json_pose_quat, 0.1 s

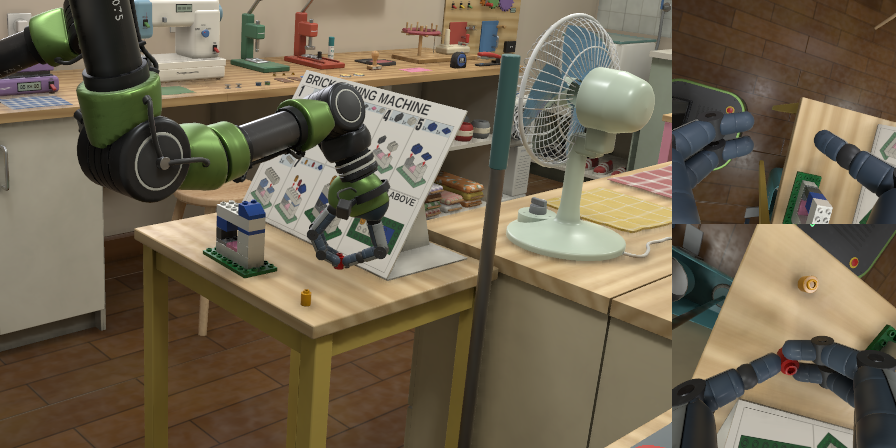R 513 -185 828, -12 15 -98, -59 78 19, 4, tips 0 -10 129, 12 8 129, -12 13 131. L 329 179 972, 7 40 -91, 97 18 15, 49, tips 0 34 131, 12 -32 132, -12 -32 132. Base. Camera -342 -1149 1323, 62 72 -32, 77 -64 6
{"right": {"position": [0.513, -0.185, 0.828], "rotation": [0.031, 0.316, -0.944, -0.091], "gripper": 0.004, "thumb": [0.000, -0.010, 0.129], "index": [0.012, 0.008, 0.129], "middle": [-0.012, 0.013, 0.131]}, "left": {"position": [0.329, 0.179, 0.972], "rotation": [0.101, -0.614, -0.761, -0.182], "gripper": 0.049, "thumb": [0.000, 0.034, 0.131], "index": [0.012, -0.032, 0.132], "middle": [-0.012, -0.032, 0.132]}, "base": [0.000, 0.000, 0.000]}

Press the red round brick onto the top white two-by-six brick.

{"right": {"position": [0.504, -0.145, 0.858], "rotation": [0.034, 0.332, -0.938, -0.094], "gripper": 0.000, "thumb": [0.000, -0.004, 0.125], "index": [0.012, 0.005, 0.129], "middle": [-0.012, 0.004, 0.126]}, "left": {"gripper": 0.050, "index": [0.012, -0.033, 0.132], "middle": [-0.012, -0.033, 0.132]}}
